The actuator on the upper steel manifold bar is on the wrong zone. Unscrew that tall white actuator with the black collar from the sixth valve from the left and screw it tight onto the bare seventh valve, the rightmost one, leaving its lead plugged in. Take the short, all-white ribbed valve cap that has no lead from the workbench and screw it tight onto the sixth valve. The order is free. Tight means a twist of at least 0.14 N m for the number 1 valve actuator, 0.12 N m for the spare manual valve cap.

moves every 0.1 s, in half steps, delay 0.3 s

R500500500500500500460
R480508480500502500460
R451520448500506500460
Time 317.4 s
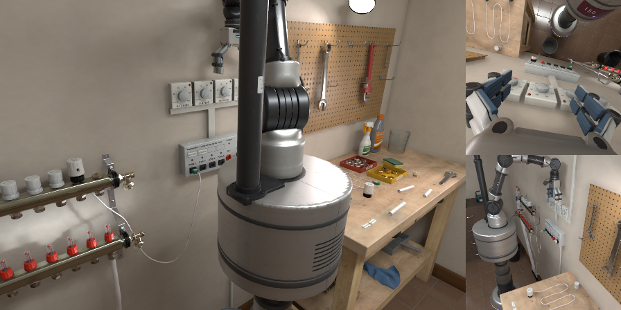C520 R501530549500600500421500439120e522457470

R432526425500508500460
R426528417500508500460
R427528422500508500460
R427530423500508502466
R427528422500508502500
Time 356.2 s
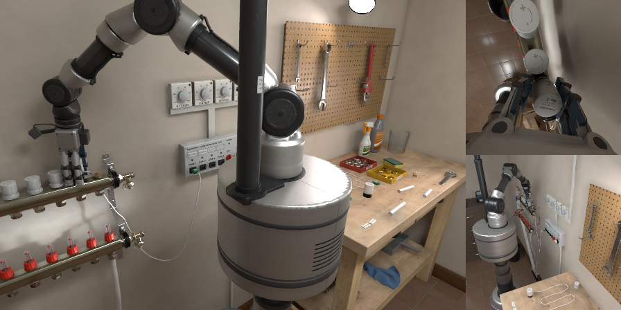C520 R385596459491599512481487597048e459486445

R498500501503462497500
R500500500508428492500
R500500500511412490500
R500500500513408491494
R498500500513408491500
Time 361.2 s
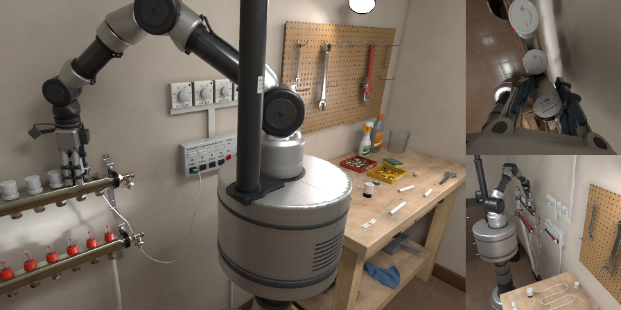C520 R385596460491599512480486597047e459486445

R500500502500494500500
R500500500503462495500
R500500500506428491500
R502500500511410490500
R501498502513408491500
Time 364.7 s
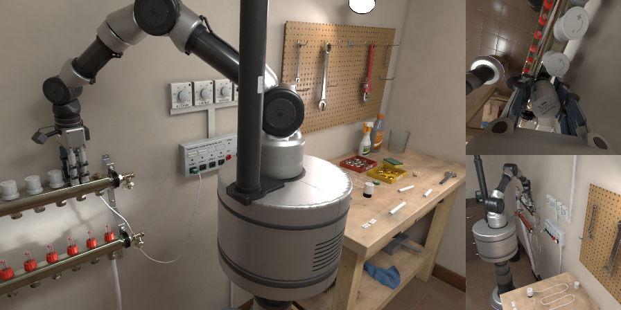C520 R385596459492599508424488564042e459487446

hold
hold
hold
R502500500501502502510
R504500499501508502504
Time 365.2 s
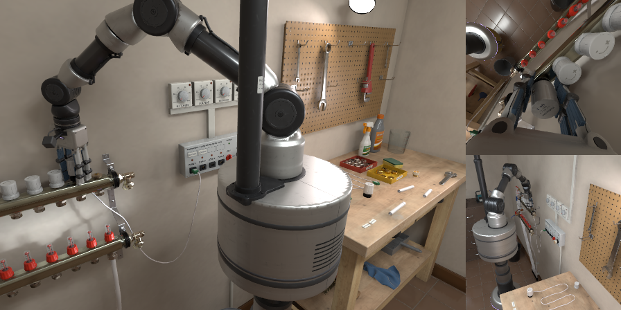C520 R385596459492599511406489533041e459487446

R505500497499538506500
R500500498495570511500
R502500499493588513500
R504498499493592513500
R505498497493594511500
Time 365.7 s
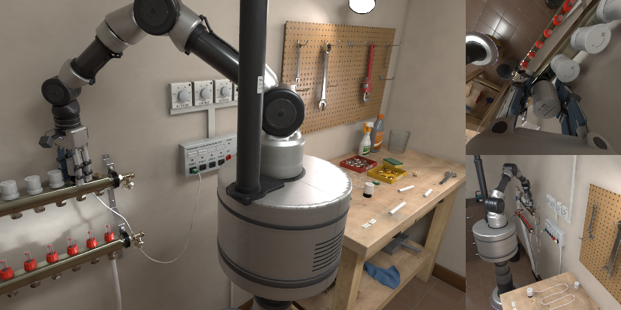C520 R385596459492599511411488544047e459487445

R503498495493586511500
R503498495496556507500
hold
hold
hold
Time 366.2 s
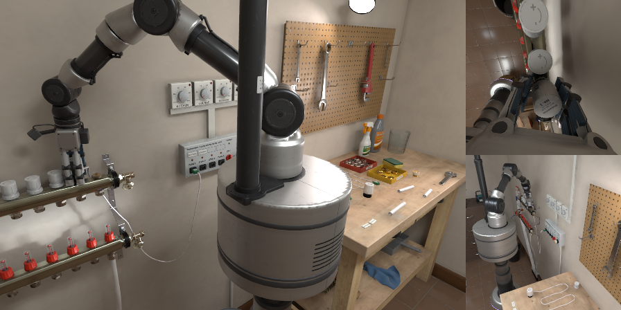C520 R385596459491599511476487596047e459486445

hold
R500500498500500500490
R498500501500494500500
R498500501505464497500
R498500500508430492500
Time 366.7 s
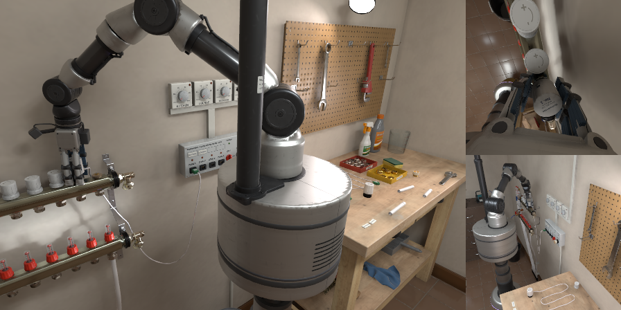C520 R385596459491599511480487597047e459486445

R502500500511412490500
R500500500512410493493
R500500502513408491500
R501500504515412491504
R502500507513444497500
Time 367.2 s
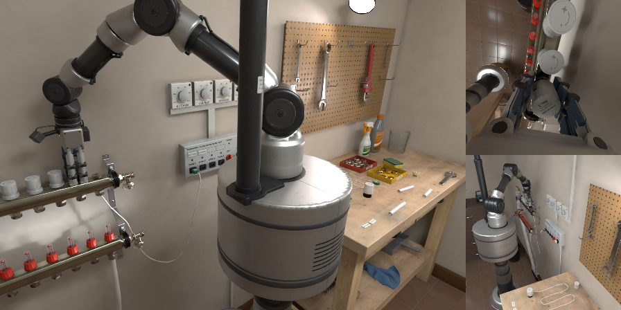C520 R385596459491599509435487575042e459487446

R501500504506478500500
R501500504504496501500
hold
hold
hold
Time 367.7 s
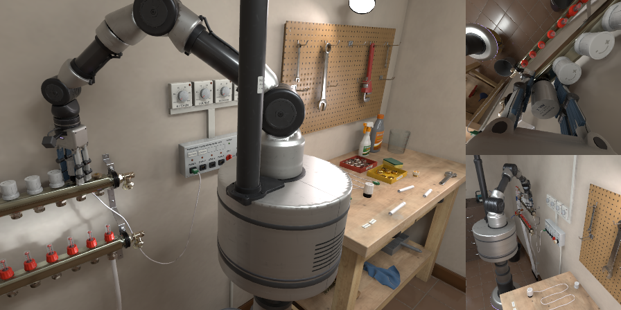C520 R385596459492599510407489534042e459487446

hold
R502500500501500502510
R504500499501506504504
R505498497498538508500
R502498499496572509500
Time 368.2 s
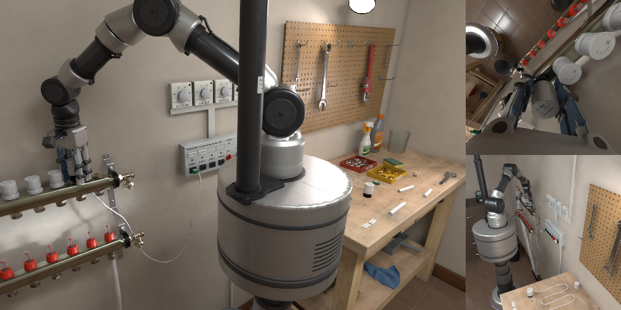C520 R385596459492599511406489534042e459487445

R502498499493588511500
R505498497493592513500
R505498497493592513500
R503498497493588511500
R503498495496556507500
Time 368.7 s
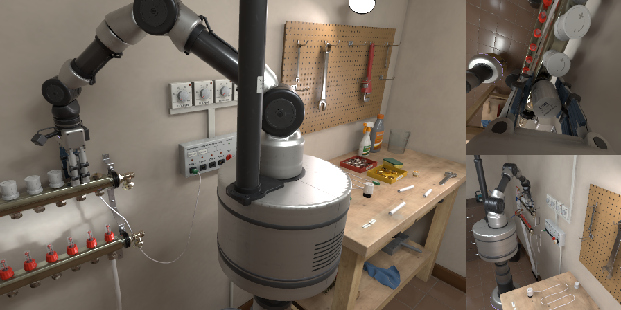C520 R385596459491599512435486575047e459486445

R503500495499522504500
hold
hold
hold
R499500498500500500490
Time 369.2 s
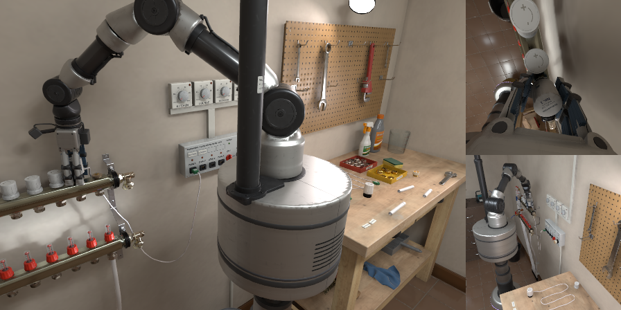C520 R386596459491599511480487597047e459486445

R496500501500494500500
R498500501505462497500
R498500500508428492500
R502500500511412490500
R501500502513408491493
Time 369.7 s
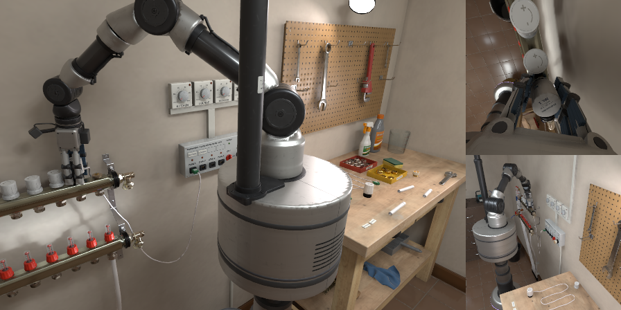C520 R385596460491599511476488596044e459486446

R501500502515410491500
R501500504515414491500
R501500504513444497504
hold
hold
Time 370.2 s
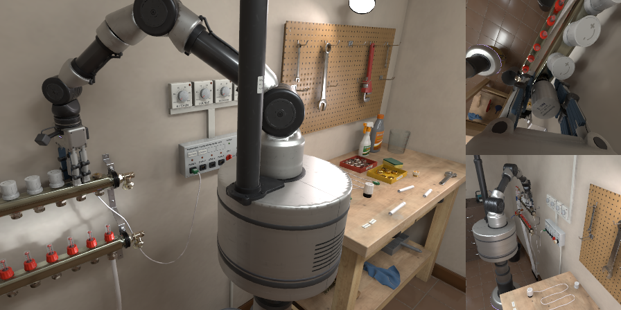C520 R385596459492599509414489550042e459487446

hold
R499498504501500502500
hold
hold
hold
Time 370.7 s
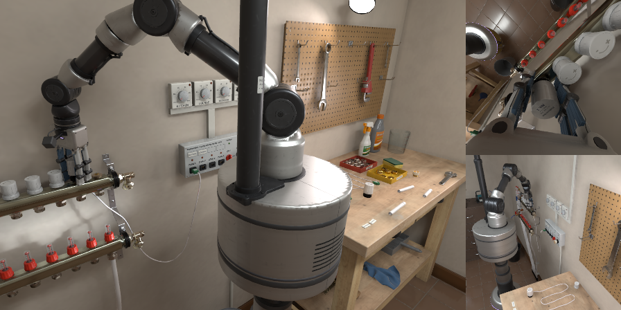C520 R385596459492599511407489534042e459487446

hold
R502498500501500502510
R505498497501506502504
R505498497499538506500
R502498499495572511500
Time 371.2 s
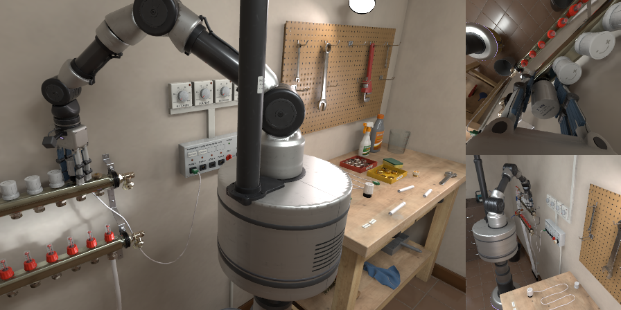C520 R385596459492599511407489534042e459487446

R502500499493588513500
R504498499493592513500
R505498497493594511500
R503498497493588511500
R503498495496556507500
